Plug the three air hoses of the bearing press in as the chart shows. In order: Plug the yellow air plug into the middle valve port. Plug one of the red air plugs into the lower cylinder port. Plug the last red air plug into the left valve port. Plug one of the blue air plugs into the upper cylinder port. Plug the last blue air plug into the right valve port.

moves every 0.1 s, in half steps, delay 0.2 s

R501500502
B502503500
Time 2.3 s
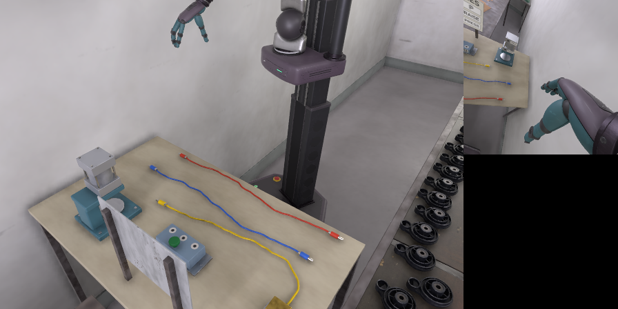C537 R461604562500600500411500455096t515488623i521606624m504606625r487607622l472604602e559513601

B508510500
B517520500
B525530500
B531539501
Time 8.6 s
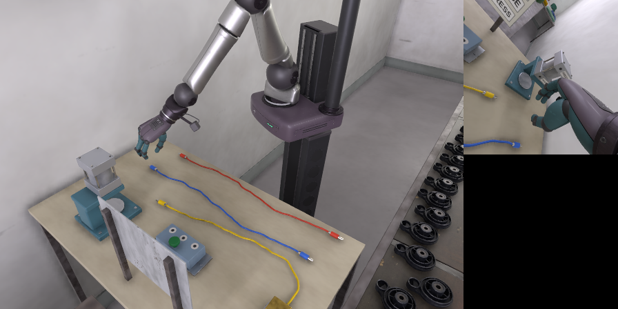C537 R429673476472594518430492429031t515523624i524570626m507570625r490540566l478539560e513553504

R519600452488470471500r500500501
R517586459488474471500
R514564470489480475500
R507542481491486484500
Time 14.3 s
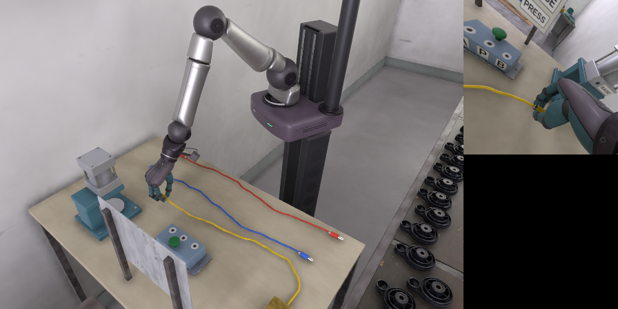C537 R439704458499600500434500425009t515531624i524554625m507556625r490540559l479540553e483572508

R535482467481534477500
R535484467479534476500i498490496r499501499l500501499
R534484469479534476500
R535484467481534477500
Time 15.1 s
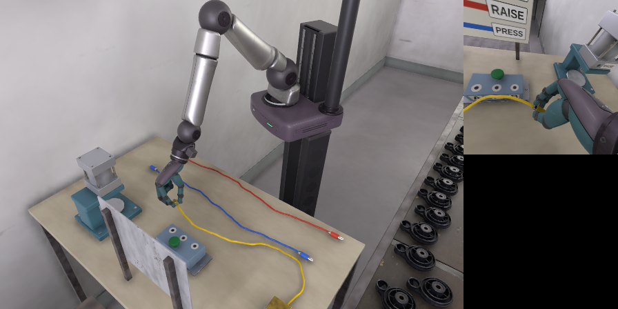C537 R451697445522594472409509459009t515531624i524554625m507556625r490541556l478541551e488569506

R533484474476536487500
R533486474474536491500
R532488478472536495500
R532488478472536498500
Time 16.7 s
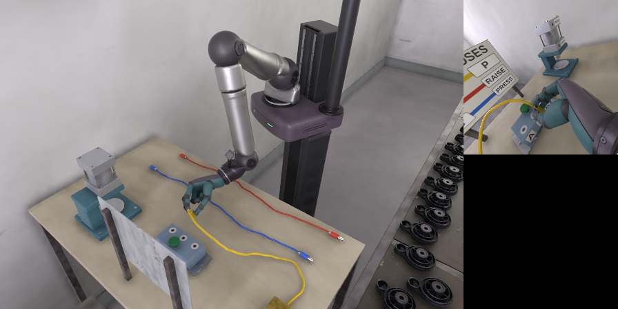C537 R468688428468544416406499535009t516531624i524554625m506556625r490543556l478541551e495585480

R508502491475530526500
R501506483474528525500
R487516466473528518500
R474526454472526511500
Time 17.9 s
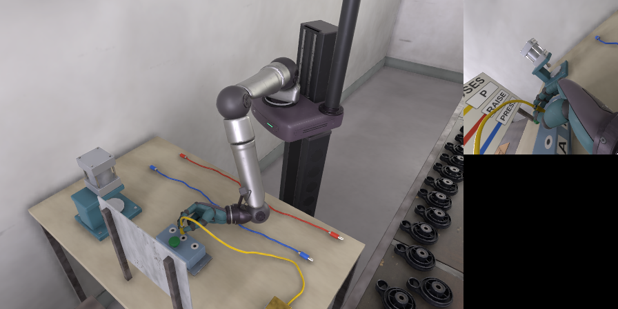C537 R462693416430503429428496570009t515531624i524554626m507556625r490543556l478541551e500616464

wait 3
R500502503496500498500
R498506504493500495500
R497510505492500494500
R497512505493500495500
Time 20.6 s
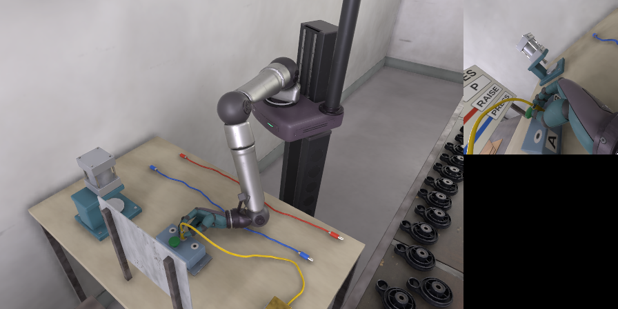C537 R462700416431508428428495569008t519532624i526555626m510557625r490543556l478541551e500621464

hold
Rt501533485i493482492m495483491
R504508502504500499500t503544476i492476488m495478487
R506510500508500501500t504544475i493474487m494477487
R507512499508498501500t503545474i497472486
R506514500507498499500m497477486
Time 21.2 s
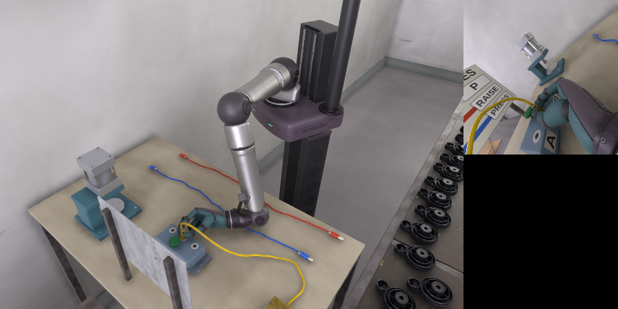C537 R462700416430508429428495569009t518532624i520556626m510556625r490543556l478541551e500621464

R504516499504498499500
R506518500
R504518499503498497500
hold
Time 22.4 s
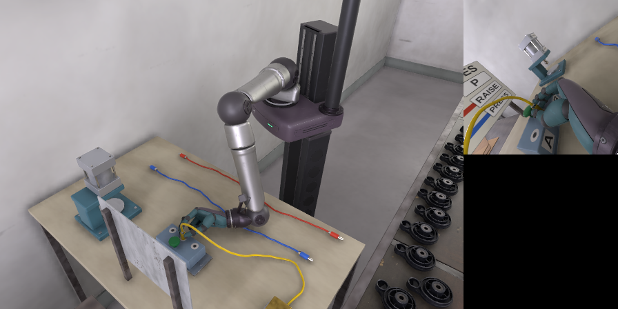C537 R462701416431511429428491569008t520533624i526555626m510556625r490543556l478541551e501620464

Rt500527490i496484494
Ri495484494
Rt500527490i495485494m500487494
R502500499500500500500t500519493i497491496m501493496r500499502l500499501
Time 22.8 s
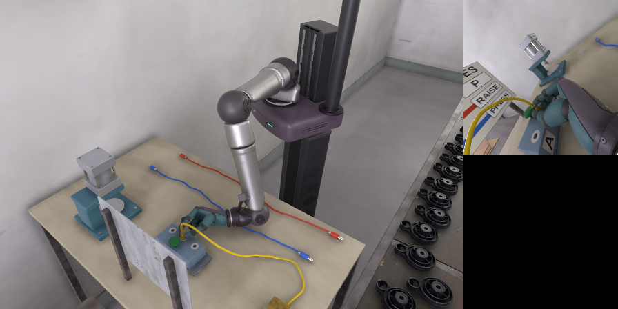C537 R462700417431511429428491569008t517532625i525554627m504554625r490543556l478541551e501620464

Rt499504498i500507500m502505499r500498506l501499503
Rt498494499i501515500m501514500r500499506l501498507
Rt498492500i501515499m501514500r500498508l500499505
Rt497490500i499511498m501512500r500499505l500499503
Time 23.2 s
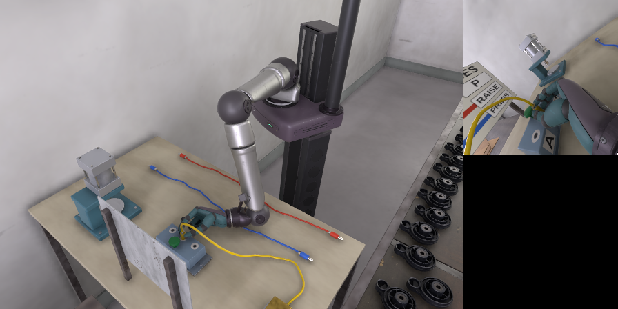C537 R462700416431511429428491569009t517532625i524556627m505556625r490542558l478541552e501620464

Rt499495500i499504499m500504500l500500502
Rt500499500i499500500r500500502
Rr500500501l500500502
Rm500499500
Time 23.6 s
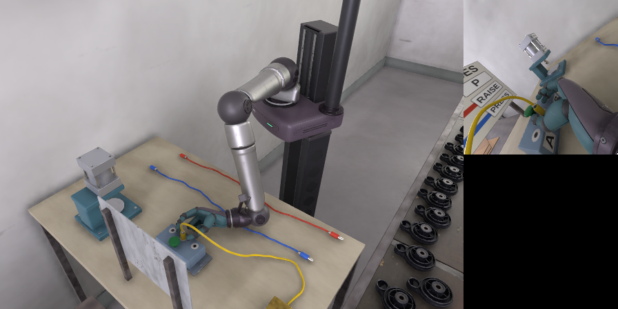C537 R462700416431511429428491569032t515523624i524570625m506570625r490540566l478539558e501620464

R501498504
R510492512499504496500l501500501
R522486523499510490500
R537478540500516482500
R543472553499522474500
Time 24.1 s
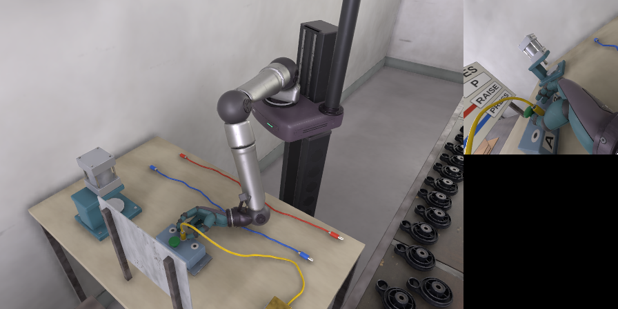C537 R463700417430512429428491569030t515524624i524569626m506569625r490540566l478539559e501619464

R533468566501526470500
R517468575500528469500
R499470582500528466500
R487472587500528466500
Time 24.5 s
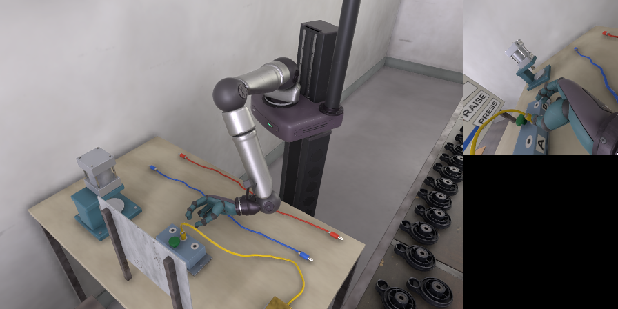C537 R469695427424524440438502579030t515524624i524569626m506569625r490540566l479539560e497611467

R481472589500530466500
R480472588500530466500
R480472588500530466500
R480472588500528466500
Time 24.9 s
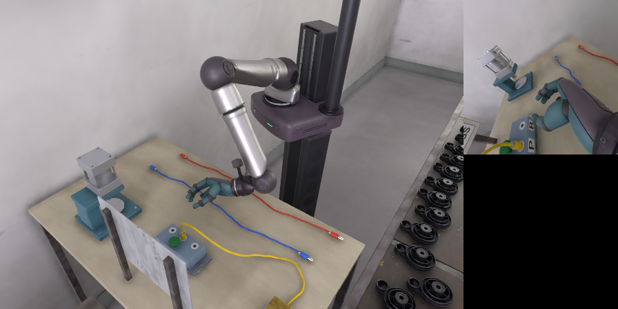C537 R468692441421538452452512587030t515524624i524569626m506569625r490540566l479539560e488600477

R479474589500528466500
R479474589500528466500
R479474589500530466500
R479474586500530466500
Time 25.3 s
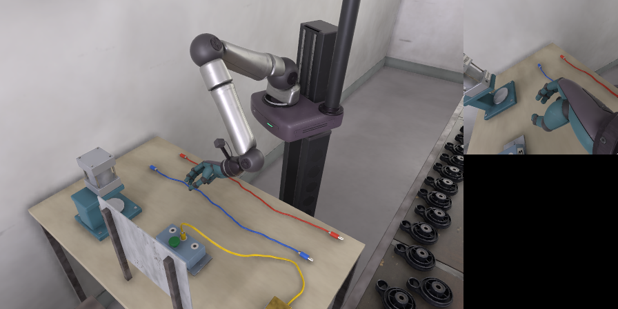C537 R463687459425557467475521594030t515524624i524569626m506569625r490540566l479539560e481588493

R477478588500530466500
R477484588500528466500
R477492588500528466500
R477496588500528466500
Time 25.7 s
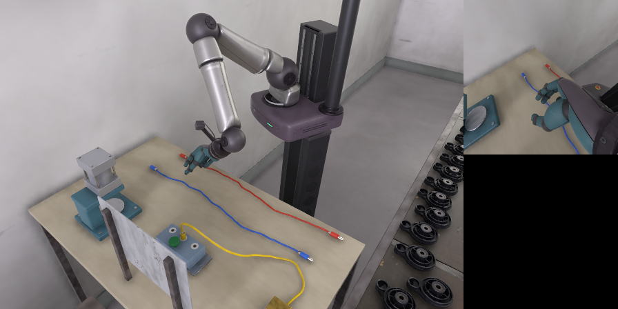C537 R460684475434572480498524597030t515524624i524569626m506569625r490540566l479539560e476579511

R476502589500530466500
R476508589500530466500
R477516588500528466500e486512585
R477522588500528466500e485520584
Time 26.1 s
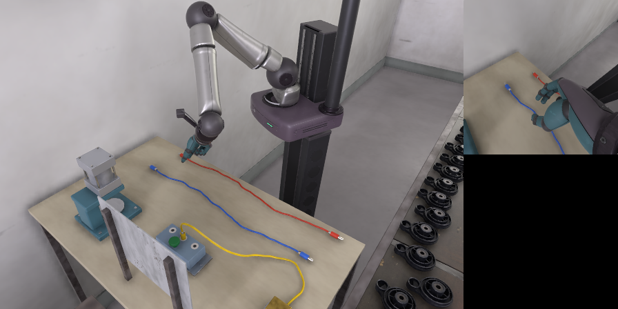C537 R456684491448585491520522595030t515524624i524569626m506569625r490540566l479539560e475575528

R476526589500528466500e484526577
R476532589500528466500e484532571
R476540589500528466500e482540565
R477544588500528469500e481548561
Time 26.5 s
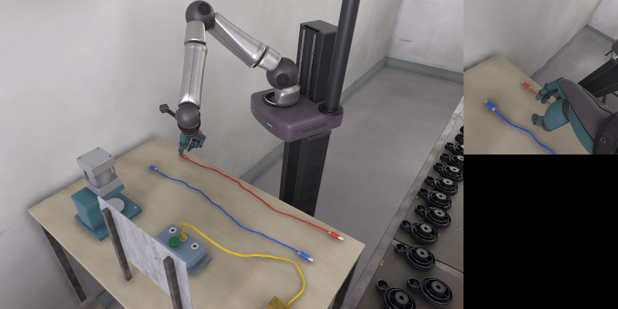C537 R452688507467594498541516590030t515524624i524569626m506569625r490540566l479539560e472577544

R478544582501528470500
R481542574501524473500
R484534558499520477500
R489526543500514484500
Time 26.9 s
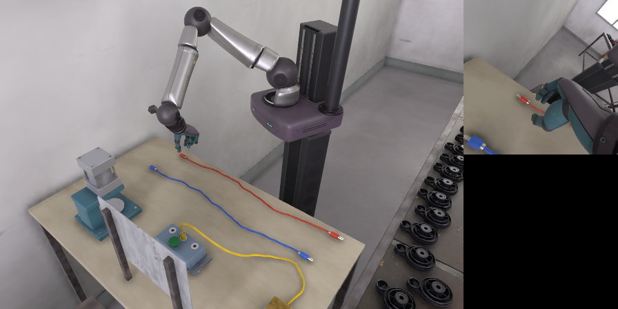C537 R449696521484599502556507582030t515524624i524569626m506569625r490540566l479539560e469585555

R495514525501508492500
hold
hold
R503498500500500500500
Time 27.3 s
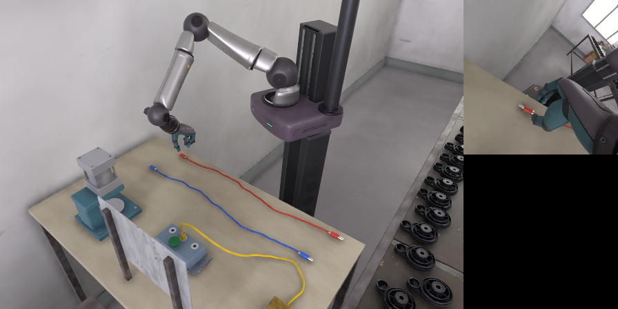C537 R447701529496600503565500576030t515524624i524569626m506569625r490540566l479539560e467591560

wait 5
R502516499500498500500
R502534499500496500500
R503548497
R504550499500496500500
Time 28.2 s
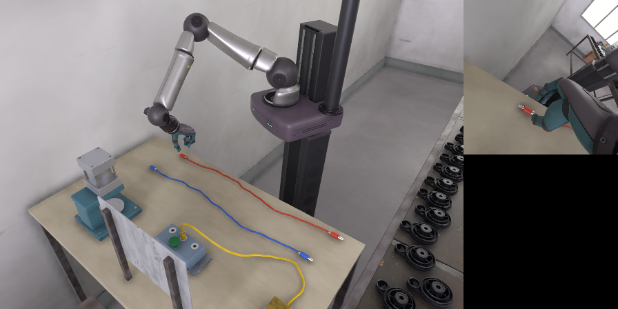C537 R447702529496600503565500576030t515524624i524569626m506569625r490540566l479539560e467592560

R503546500
R503538500
R503522500
R503510500
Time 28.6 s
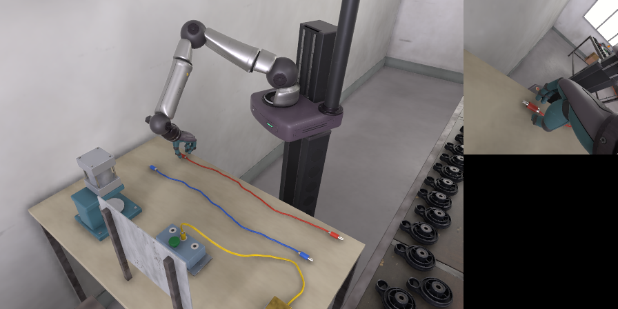C537 R447709529496600503563500578030t515524624i524569626m506569625r490540566l479539560e464597558

hold
hold
R501500502t500505500i500494500m500496501
R503500503
Ri500494500m500496500
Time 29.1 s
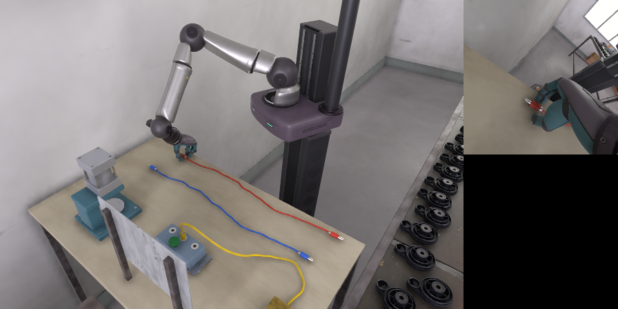C537 R448713529496600503563500578030t515524624i524569626m506569625r490540566l479539560e463599558

Rt500504500i500494500m500495500
Rt500504500i500494500m500495500
Ri500494500m500495500
Rt500504500i500493499m500495500
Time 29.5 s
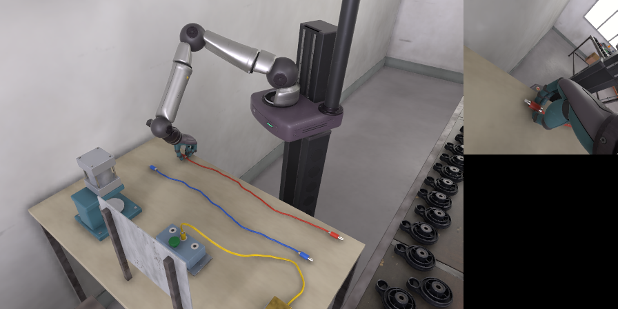C537 R448713529497600503563499578020t515529624i524562626m506565625r490540566l479539560e463599558

Rt499500500i499498499m500495500
Ri499499499m500495500
Rm500495500
Rt500502500i500498500m499500500
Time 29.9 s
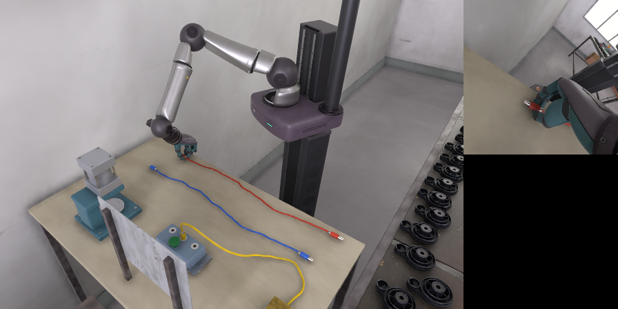C537 R448713529496600504563500578012t515531625i525558626m506559625r490540566l479539560e463599558

Rt501510498i499495499m500498499r500500499l500500499
Rt502519494i499491497m500495497r500500497l500500497
Rt502524491i498489495m500491495
Rt502522492i498489495r500500497
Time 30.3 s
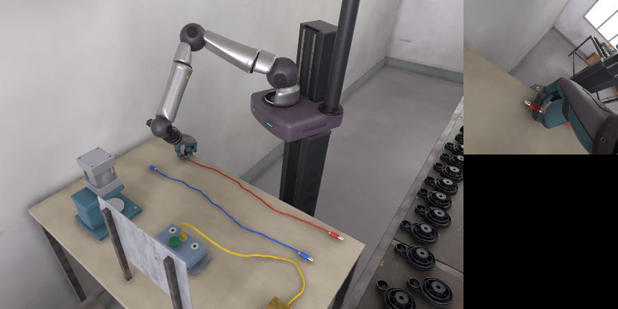C537 R448713529496600503563500578012t515531625i524558626m506557625r490540566l479539559e463599558

R501498502t502522492i497488495m499490495r500500497l501501498
R501480502500496500500m499490496r500500497l501501498
R502460499500488500500r500500497l501501498
R498442488500478500500r500500497l500500498
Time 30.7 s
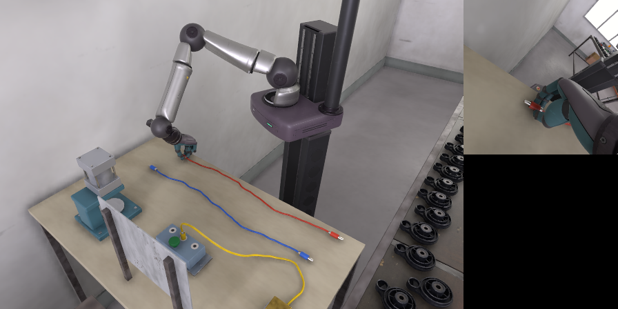C537 R448713529496600503563500578009t515533624i524558625m507557625r490540562l479539556e463599558

R491436477500468500500
R483444462500462500500r500501497l500500498
R477456451500458500500
R473466444500456500500
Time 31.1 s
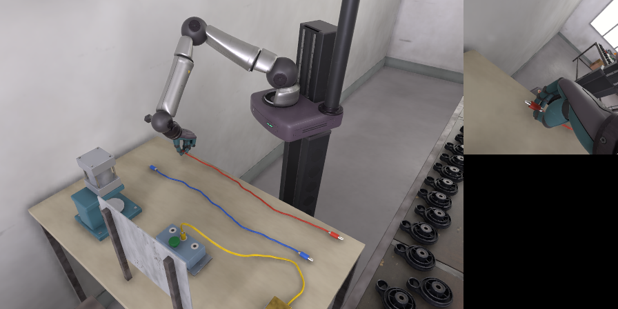C537 R447705528496600503553500585009t515533624i523558625m507556625r491540559l479540554e466593557

R474470441500456500500t503522492i498488496r499501499l500501499
R474470441500456500500e497494463
R474470441500456500500e498496467
R474470441500456500500m499490495r500501499l500501499
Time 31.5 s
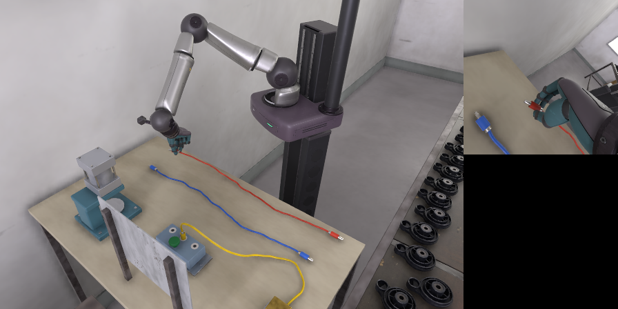C537 R442698518496600501529500596009t515533624i523558625m507556625r490541557l479540552e466589550

R472470442500456500500
R472470442500454500500
R472470442500454500500
R472470442500456500500
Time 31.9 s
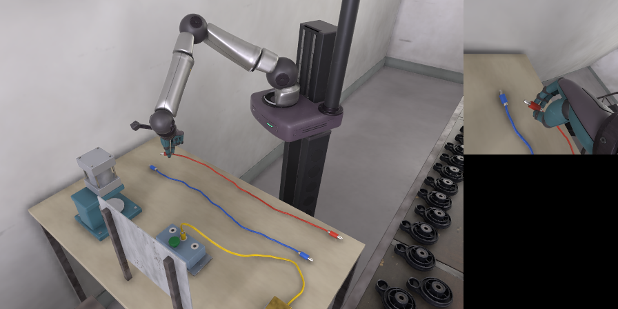C537 R437693507496600500502500600009t515533624i524558626m507556625r490542556l478542551e466588544

R474470441500456500500
R474470441500456500500
R474470441500456500500
R472470442500456500500
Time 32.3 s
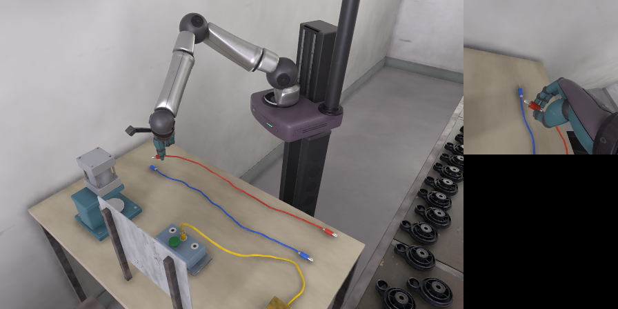C537 R432687497496600500474499597009t515533624i524558626m507556625r490542556l478542551e467586539

R469470439500456500500
R461470433500456500500
R455474425499456498500
R447482419500462500500
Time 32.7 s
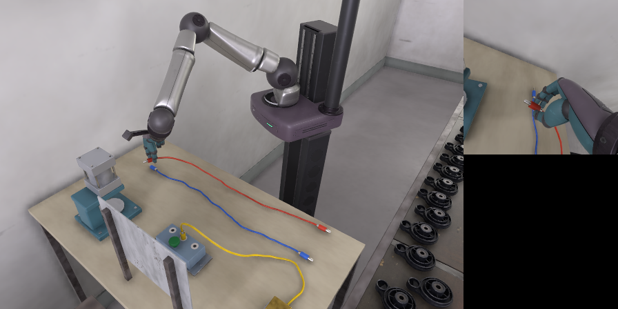C537 R426682486497600499448499586009t515533624i524558626m507556625r490542556l478542551e468584535

R444488422498468501500
R451494436498478501500
R464496455498486501500
R481498474498492501500
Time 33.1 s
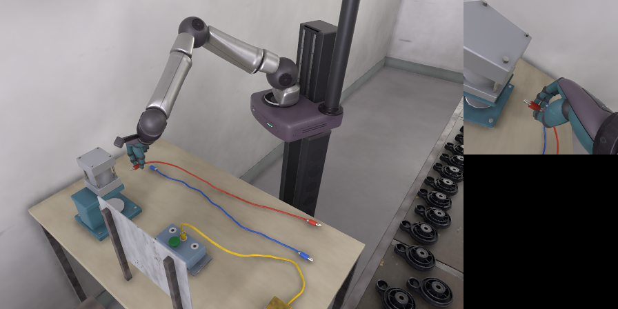C537 R417679471498600499429500571009t515533624i524558626m507556625r490542556l478542551e467587528

hold
hold
hold
hold
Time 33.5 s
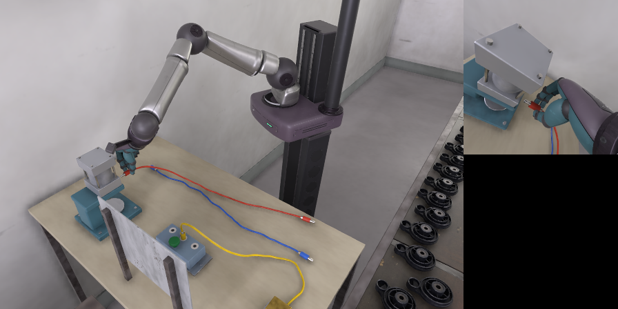C537 R412679465498600498425500566009t515533624i524558626m507556625r490542556l478542551e466590525

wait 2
R498498501
R496498498502498499500
R495498497
R493498495502496499500
R493500495500498500500
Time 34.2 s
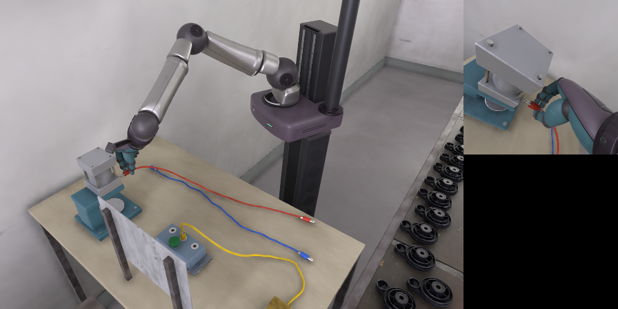C537 R412678465498600498424500565009t515533624i524558626m507556625r490542556l478542551e466590524

R495500494
R495498494
R496498495
R495498494500502500500
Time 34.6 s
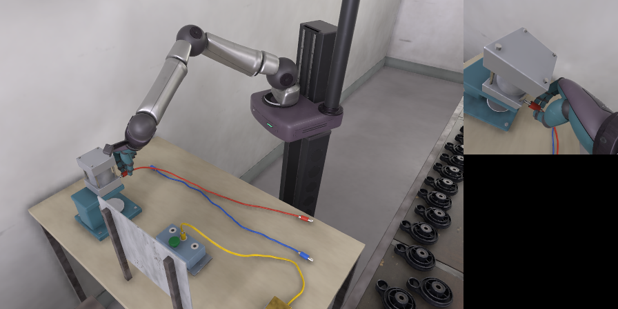C537 R411679463498600498423500564009t515533624i524558626m507556625r490542556l478542551e466591523

R496498493500504500500
R498498494
hold
hold
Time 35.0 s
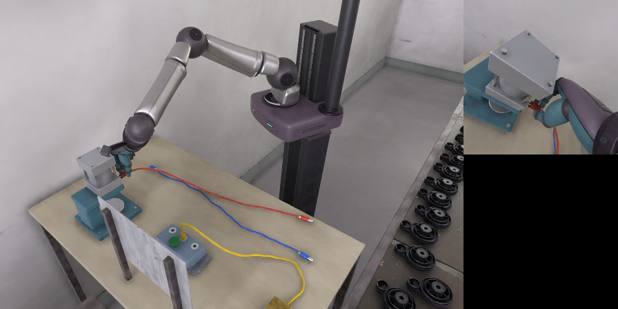C537 R409679462499600498424500565009t515533624i524558626m507556625r490542556l478542551e466592522

R498498494498504501500t504525490i498486495m499488494r500501500
R495498488498506501500t504528489i497485494m499487493
R493498485498508501500
R494498487498506501500t504528488
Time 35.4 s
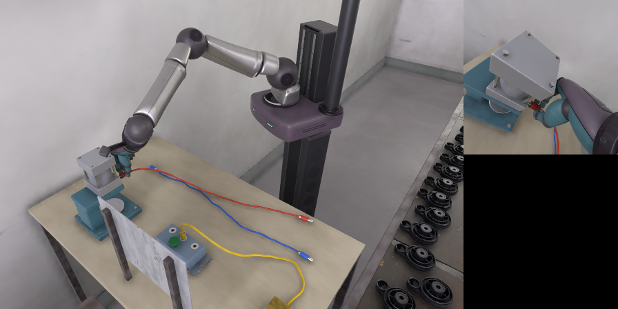C537 R409679462499600499425500566009t514533624i524557626m506556625r490542556l478542551e466593521

R494496487498506501500
R494496487497504503500
hold
hold
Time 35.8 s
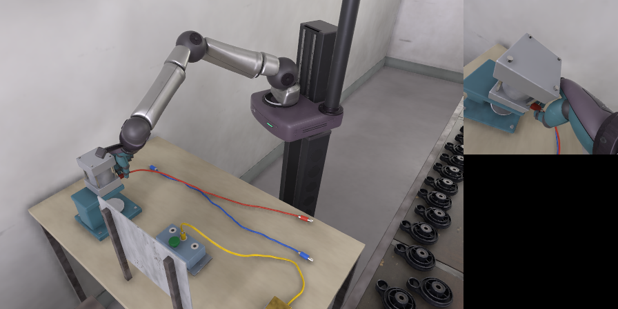C537 R408679460498600498428500570008t513533624i523557626m507556625r490543556l478542551e466594518

R499498493498500501500
Rt507527489m498486493
hold
hold
R498496491498500501500t505529488i498484494
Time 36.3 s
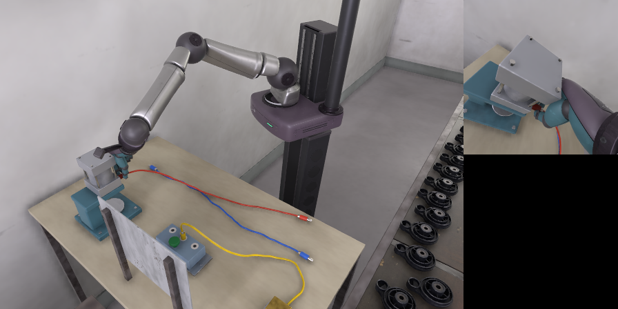C537 R408679459497600498429500571008t513534624i523557626m507557625r490543556l478542551e466595517

R497496490496502501500
hold
hold
R500498497500498500500
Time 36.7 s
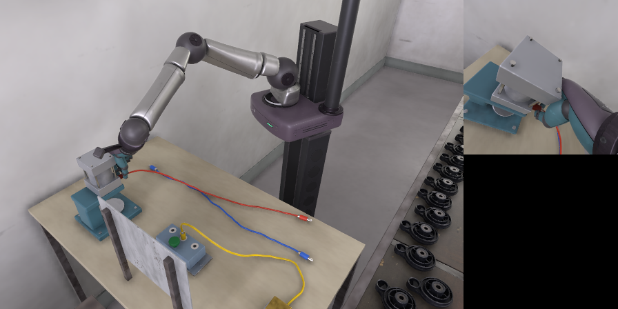C537 R408679459497600497430500571008t512534624i525557626m505557625r490543556l478542551e466595517

R504500505
R504500507502498499500
R505500509
hold
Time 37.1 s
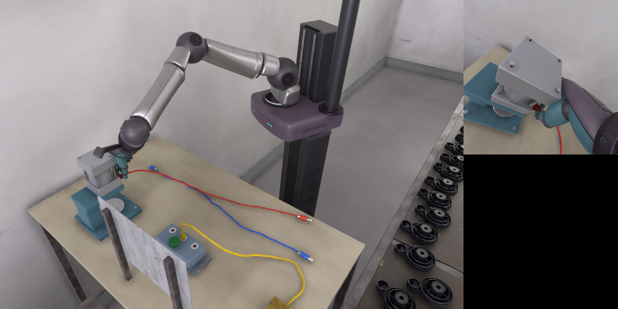C537 R408679459496600497430500571008t512534624i525557626m505557625r490543556l478542551e466595518

hold
hold
R504500505t505526490i496486494m500488494l500500501
R503500503t503513495i498496497m500497497r500499504
Rt502497499i498507499m501508499r500497508l501499504
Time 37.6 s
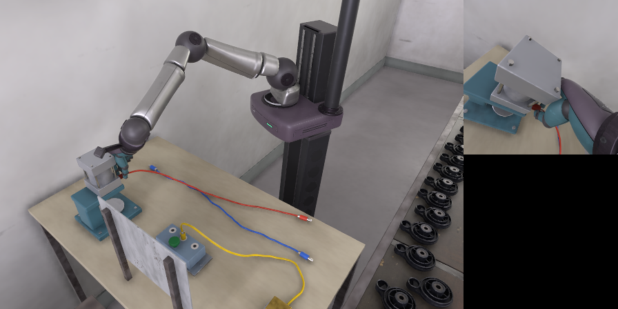C537 R408679460497600497429500571008t513534624i526557626m505557625r490543556l478542551e466594518

Rt501491500i499511499m500512500r500498506l501498505
Rt501489501i500512500m500512501
Ri499508500m500507501r500500502
Rt500497500i499503500m500502500r500500502l500500502
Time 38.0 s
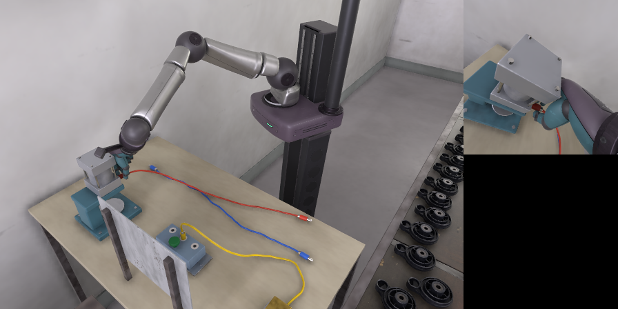C537 R408679460497600497429500571021t515529624i524565625m506566625r490540563l479540555e466594518

hold
Rt500501500i500499500r500500502l500500502
R503494503
R509480511499506498500
R518464518499514498500l500499501
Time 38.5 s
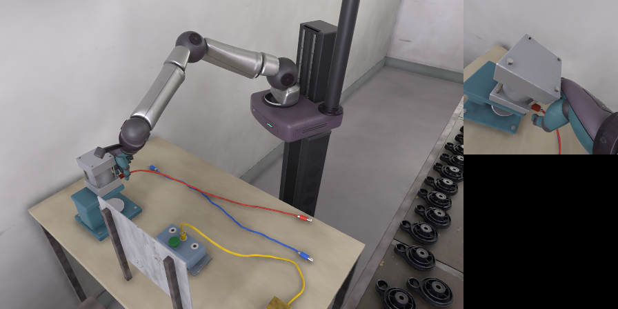C537 R408679460497600497429500571031t515524624i524570625m506570625r490540565l479540558e466594518

R545452522499524498500
R575450520500532497500e512468511
R603468507500534497500
R620490495502532496500
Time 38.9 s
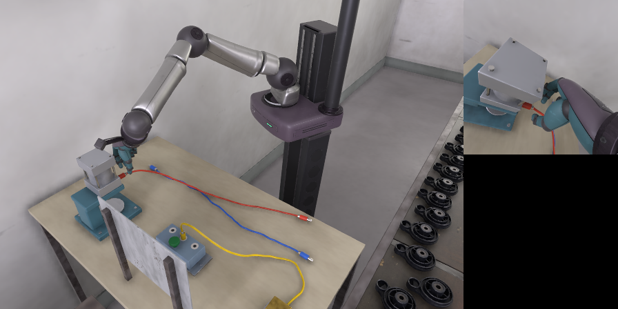C537 R413673463498600497437501578030t515524624i524569625m506570625r490540566l478539559e467591520

R630508486502530496500
R635512482502530496500
R636514481500530497500
R635514482500530497500
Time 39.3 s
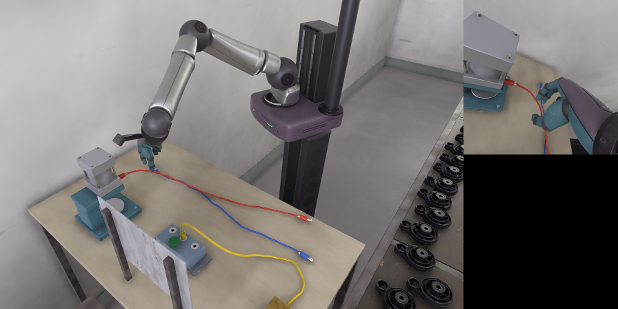C537 R434671462499600498453501588030t515524624i524569625m506570625r490540566l478539559e469586519

R635514482500530497500
R635512482502530496500
R635512482502530496500
R635514482502530496500
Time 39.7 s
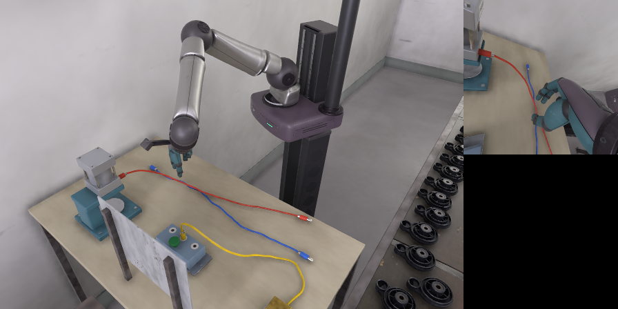C537 R458673458499600498471502596030t515524624i524569625m506570625r490540566l478539559e472585514

R635516482500530497500
R632518482499530496500
R632522482499530496500e511522454
R630526484500530497500e511526451
